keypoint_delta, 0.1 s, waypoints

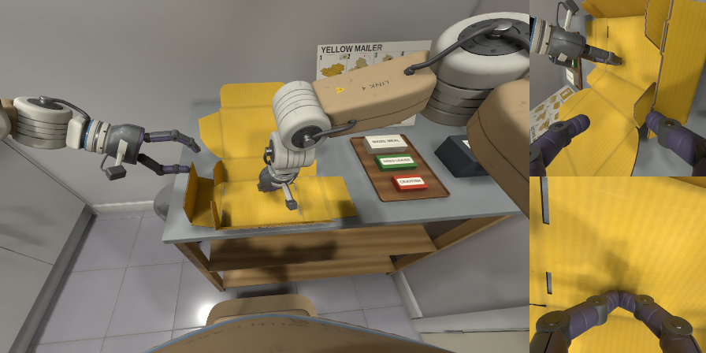R 23 467 326, -10 94 32, -96 0 -28, 0, tips 0 -5 144, 0 4 145. L -174 343 320, 81 56 19, -54 83 -13, 52, tips 0 35 146, 0 -34 146. Base. Head -5 52. Camera 1305, 0 79 62, 100 0 0

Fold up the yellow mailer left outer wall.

R501506498500499500500499500t500524485i500463474 L541506512516491485512476475t500499500i500501500 B500500500 E505499
